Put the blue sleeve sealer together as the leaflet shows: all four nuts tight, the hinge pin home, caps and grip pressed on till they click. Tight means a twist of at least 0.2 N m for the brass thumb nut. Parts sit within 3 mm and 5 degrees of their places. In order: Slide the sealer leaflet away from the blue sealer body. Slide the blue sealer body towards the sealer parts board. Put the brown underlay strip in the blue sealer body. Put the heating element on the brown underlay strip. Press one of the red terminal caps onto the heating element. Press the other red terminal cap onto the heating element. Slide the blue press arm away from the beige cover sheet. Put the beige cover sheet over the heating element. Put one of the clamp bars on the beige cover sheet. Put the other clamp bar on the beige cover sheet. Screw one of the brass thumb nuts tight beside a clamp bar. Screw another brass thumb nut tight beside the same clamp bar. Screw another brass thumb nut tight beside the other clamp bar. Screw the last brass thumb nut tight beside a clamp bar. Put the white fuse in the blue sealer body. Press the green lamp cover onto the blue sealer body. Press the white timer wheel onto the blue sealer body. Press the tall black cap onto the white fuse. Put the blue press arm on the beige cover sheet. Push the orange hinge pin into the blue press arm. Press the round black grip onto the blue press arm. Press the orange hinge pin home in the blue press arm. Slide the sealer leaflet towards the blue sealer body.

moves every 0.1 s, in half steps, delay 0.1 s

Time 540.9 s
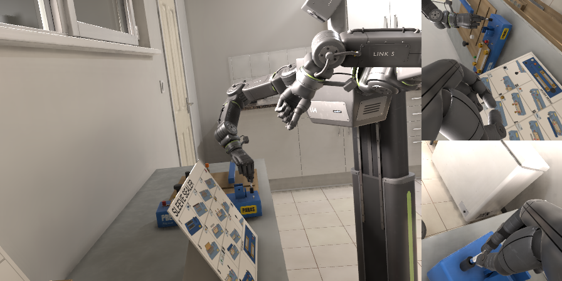C511 R523605601507600494542492410000t513532605i514546606m505537555r492535549l482534545e529534688 L540542480447582478508479403000t515469591i516452592m506463562r492466556l482467550e636509461

R504502500
R502504500
hold
R502504502
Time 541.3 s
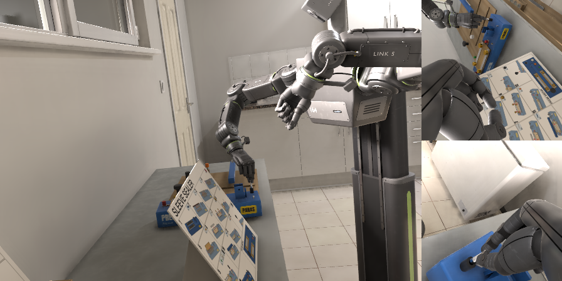C511 R523606601506600494543492410000t513532605i514546606m505537555r492535549l482534545e529534688 L540542480447582478508479403000t515469591i516452592m506463562r492466556l482467550e636509461

hold
R502504502
R500502502
R500504500
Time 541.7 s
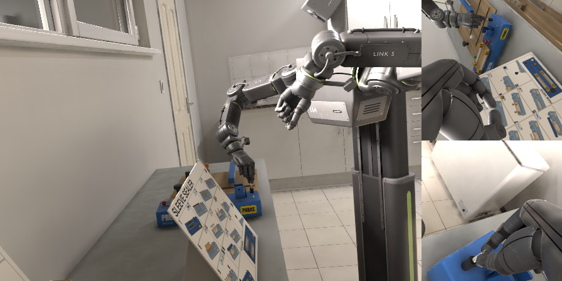C511 R523606601506600494543492410000t513532605i514546606m505537555r492535549l482534545e529534688 L540542481447582478508479403000t515469591i516452592m506463562r492466556l482467550e636509461

hold
R502504498
hold
R504504500
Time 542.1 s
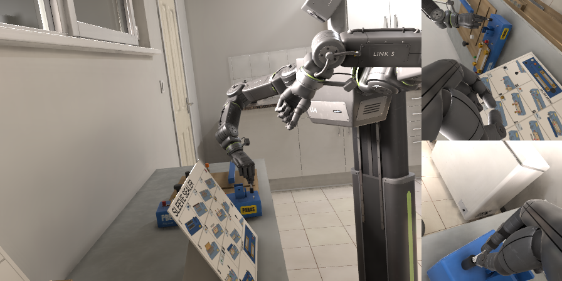C511 R523607601506600494543492410000t513532605i514546606m505537555r492535549l482534545e529535687 L540542480447582478508479403000t515469591i516452592m506463562r492466556l482467550e636509461

R502502502
R502502502
hold
hold
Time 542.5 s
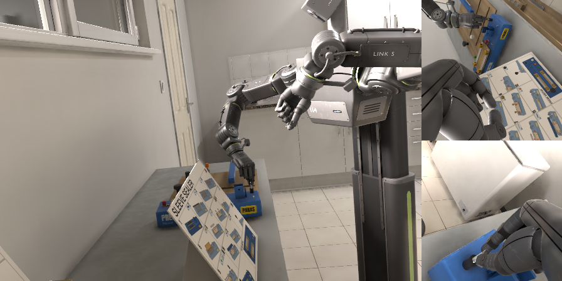C511 R523607601506600494543492410000t513532605i514546606m505537555r492535549l482534545e529535687 L540542481447582478508479403000t515469591i516452592m506463562r492466556l482467550e636509461

R500502502
R502506502
R502510502
R502512502
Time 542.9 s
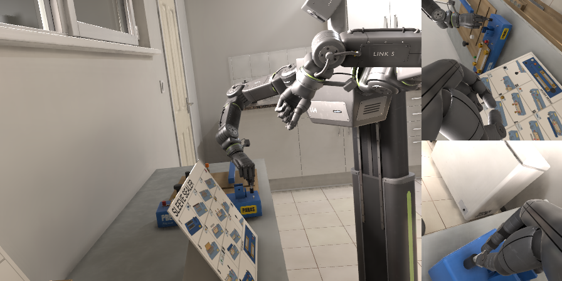C511 R523608601506600494543492410000t513532605i514546606m505537555r492535549l482534545e529535687 L540542480447582478508479403000t515469591i516452592m506463562r492466556l482467550e636509461

R500512500
R500512500
R502510500
hold
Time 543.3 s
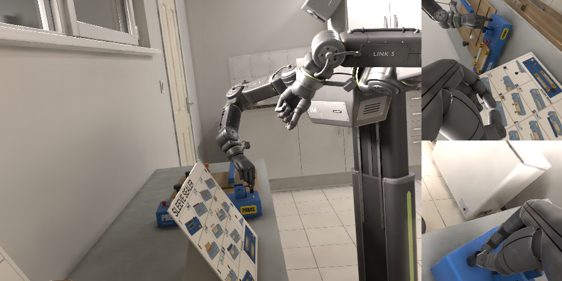C511 R523610601506600494543492410000t513532605i514546606m505537555r492535549l482534545e529536687 L540542480447582478508479403000t515469591i516452592m506463562r492466556l482467550e636509461

R502500502
hold
hold
R502500500
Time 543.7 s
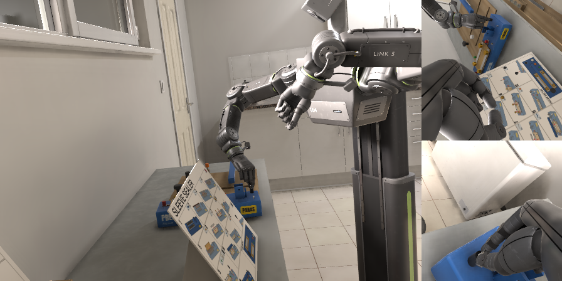C511 R523611601506600494543492410000t513532605i514546606m505537555r492535549l482534545e529536687 L540542480447582478508479403000t515469591i516452592m506463562r492466556l482467550e636509461

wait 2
Ri501491497
Rt501504499i500496499
Rt500499500i500501500
hold
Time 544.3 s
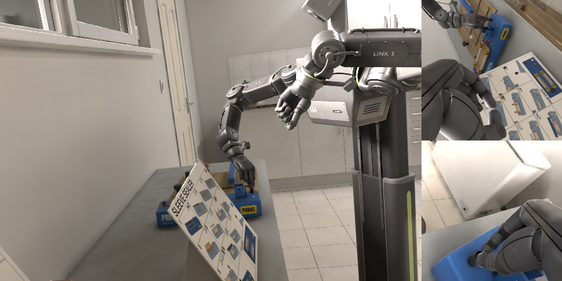C511 R523610601506600494543492410000t513531605i514546606m505537555r492535549l482534545e529536686 L540542481447582478508479403000t515469591i516452592m506463562r492466556l482467550e636509461

Rt500498500i500502500
Rt500499500i500503500
Rt500498500i499506500
Rt500493499i498515500m500500503r500499502l500500501
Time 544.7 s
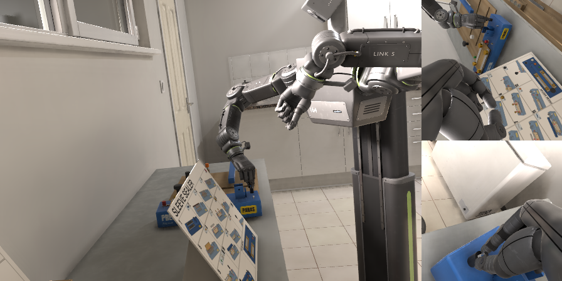C511 R523611601506600494543492410000t513528606i514546606m505537555r492535549l482534545e529536686 L540542480447582478508479403000t515469591i516452592m506463562r492466556l482467550e636509461

R502498502t500491498i498515497m500500505r500498503l500499502
Rt500495499i499508498m500500505l501498503
Rt500499500i500501499m500500502r500499503
Rm500500502l501499502
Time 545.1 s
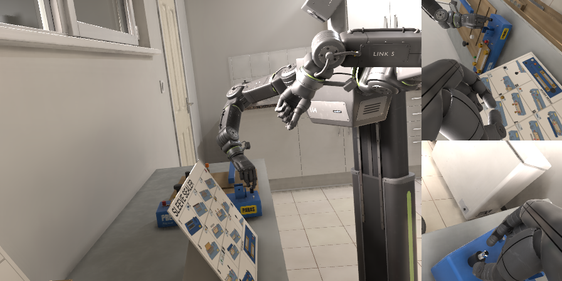C511 R523610601506600494543492410014t513521604i513558605m505537560r492533552l482532547e529536687 L540542480447582478508479403000t515469591i516452592m506463562r492466556l482467550e636509461

Rm500500502r500500502
hold
Rm500500502r500500501
Rr500500501l500501501
R500498500
R500494500
R502488500
